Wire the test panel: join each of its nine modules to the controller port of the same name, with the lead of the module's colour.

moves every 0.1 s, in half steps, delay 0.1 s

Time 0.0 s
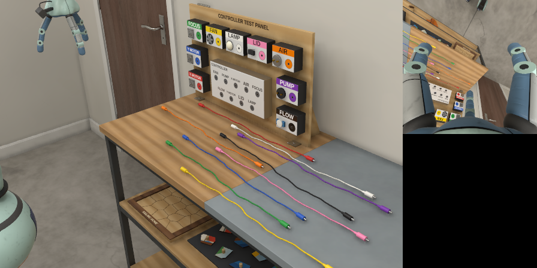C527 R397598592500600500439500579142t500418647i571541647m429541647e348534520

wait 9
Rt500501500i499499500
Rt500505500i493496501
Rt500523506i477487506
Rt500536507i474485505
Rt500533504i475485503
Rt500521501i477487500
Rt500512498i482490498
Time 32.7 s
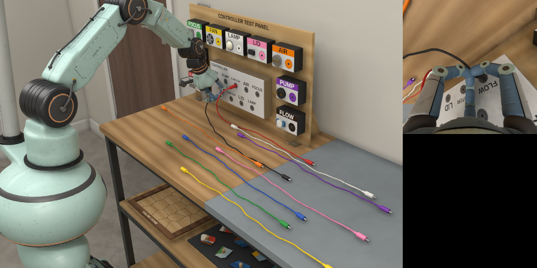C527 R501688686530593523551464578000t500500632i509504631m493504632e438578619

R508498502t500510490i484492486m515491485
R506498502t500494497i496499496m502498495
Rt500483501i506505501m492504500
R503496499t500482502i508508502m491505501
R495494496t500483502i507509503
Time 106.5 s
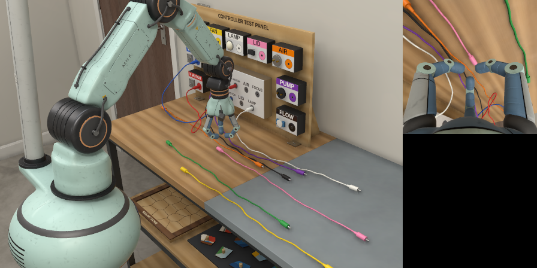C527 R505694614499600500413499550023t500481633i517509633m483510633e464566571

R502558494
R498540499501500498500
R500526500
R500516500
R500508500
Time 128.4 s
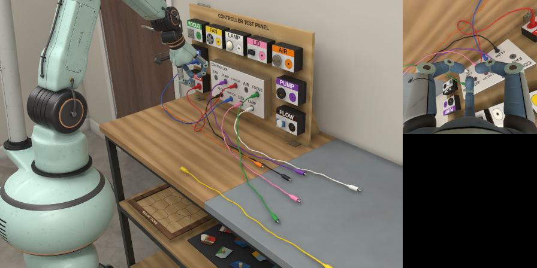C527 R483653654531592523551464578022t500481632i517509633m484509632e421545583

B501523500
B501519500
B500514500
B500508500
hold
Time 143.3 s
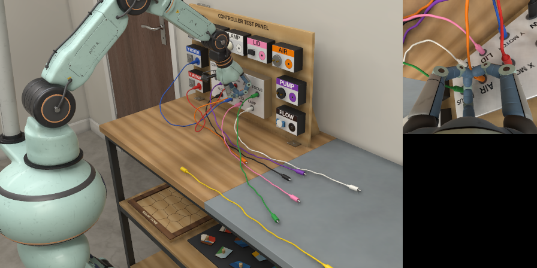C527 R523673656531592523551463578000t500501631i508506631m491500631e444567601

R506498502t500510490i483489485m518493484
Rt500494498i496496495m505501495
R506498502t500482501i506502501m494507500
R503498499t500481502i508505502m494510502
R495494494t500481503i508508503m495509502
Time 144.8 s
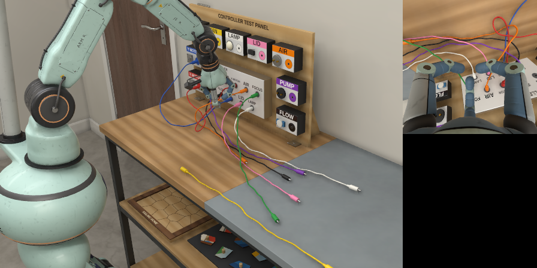C527 R502668631513596526507473596023t500481633i517510633m483509632e434552587

R440522410482428503500
R440522410481428500500
R440522410480428498500
R440524410480428496500
R440526410483428493500
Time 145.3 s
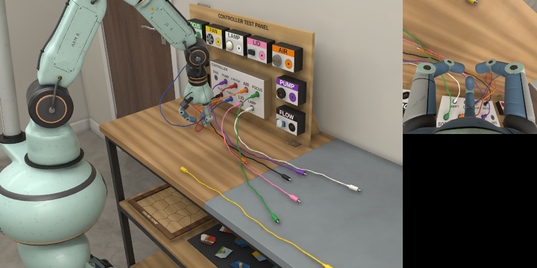C527 R485674606498599513444488582023t500481633i517510633m483509632e431548580

R444528418485434493500
R460528441487452494500
R475530465492470498500
R490520484496488499500
hold
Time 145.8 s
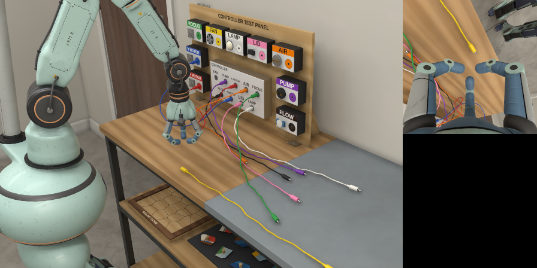C527 R473681588500600502411499547023t500481633i517510633m483509632e427546577

hold
hold
R504522493
R507546485
R510570480
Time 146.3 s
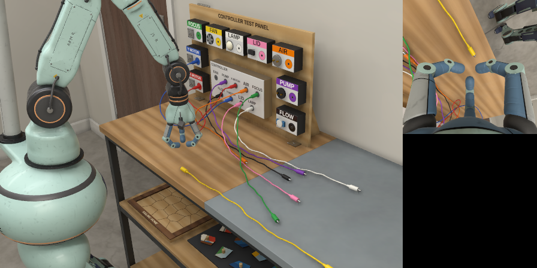C527 R473684587500600500410500544023t500481633i517510633m483509632e430547577

R513582479498500499500
R509574484
R502560494
R498542499
R498528499
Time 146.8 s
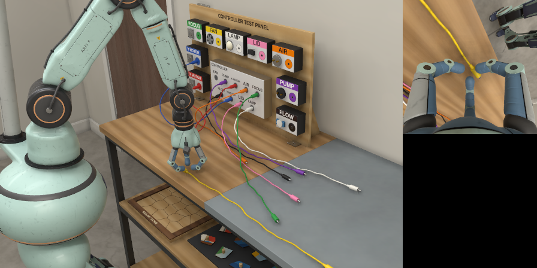C527 R475703582500600500410500544023t500481633i517510633m483509632e446559579

R500514500
R500506500
hold
R500502500
hold
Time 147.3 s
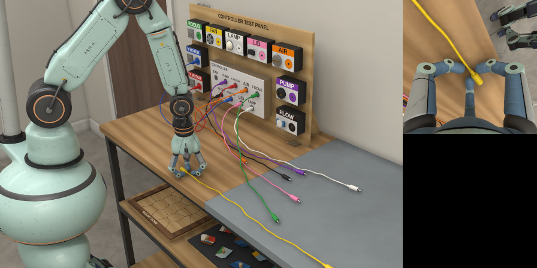C527 R475707582500600500410500544022t500481633i517510632m484509632e449562580

hold
Rt500501500i499499500m501500500
Rt500504500i496498500m504498500
hold
Rt500504500i496498500m504498500
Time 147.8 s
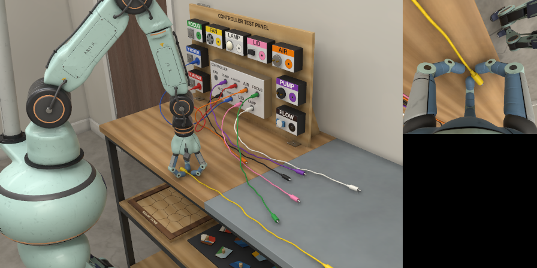C527 R475707582500600500410500544020t500482632i516509632m485509632e449562580

Rt500504500i496498500m504498500
Rt500504500i501500500m499500500
Rt500504500m499500500
Rt500504500i501501500
Rt500504500
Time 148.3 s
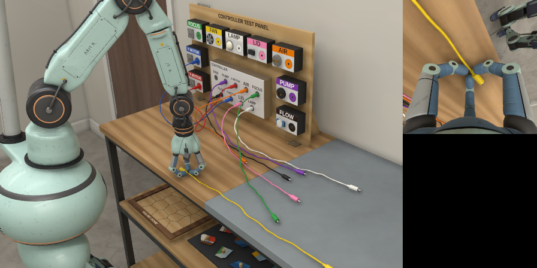C527 R475707582500600500410500544012t500489632i514508632m487507632e449562580

Rt500504500
Rt500504500
Rt500504500
Rt500505500
Rt500505500
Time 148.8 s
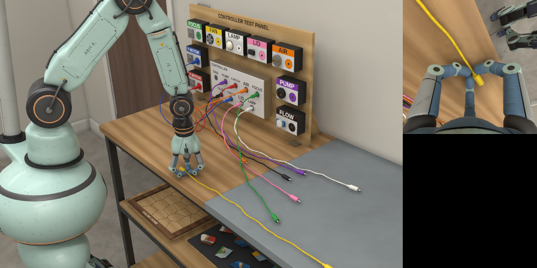C527 R475707582500600500410500544009t500494632i514508632m487507632e449562580

Rt500500499m501500500
Rt500507494i489493493m511494493
Rt500513488i480488484m520489484
Rt500517485i476486478m523487479
Rt500513489i482488484m516491486
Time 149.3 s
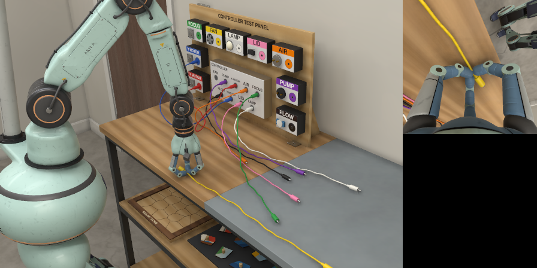C527 R475707582500600500410500544002t500498631i512508631m491505630e449562580

Rt500511492i485489488m514492489
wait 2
Rt500512491
Rm514491488
Ri484489487
R500496500
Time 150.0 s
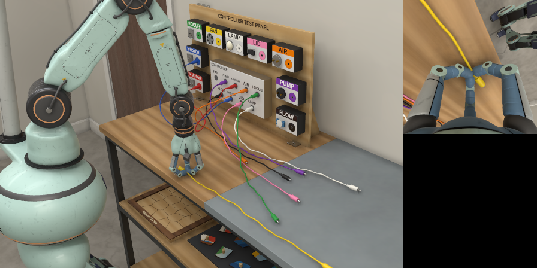C527 R475707582500600500410500544000t500499631i510508631m492505630e449562580

R500482500
R501464504500502500500
R502446526501510503500
R503438551503522503500
R507444578505534504500
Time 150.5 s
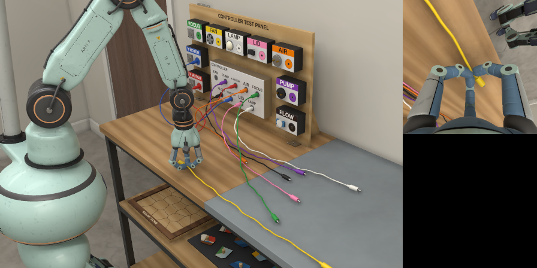C527 R475700585500600500412500547000t500499631i510508631m492505630e443557580

R509454597507544504500t500513490i483488485m515491486
R510460608509550505500t500514488i481487483m518489484
R510462614511552504500t500516486i479486480m519488481
R510464616511552504500i478485479m520488480
R510464616512554502500t500517485
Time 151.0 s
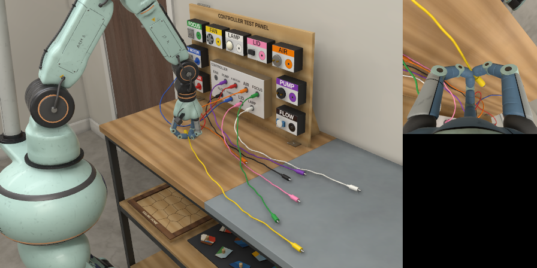C527 R478687611498600507438494578000t500499631i510508631m492505630e434552587

R509464618512554502500m521488480
R508466616511554499500
R508466614511552497500
R510464616511552497500
R508464614510552495500t500515487i482487482m519489482
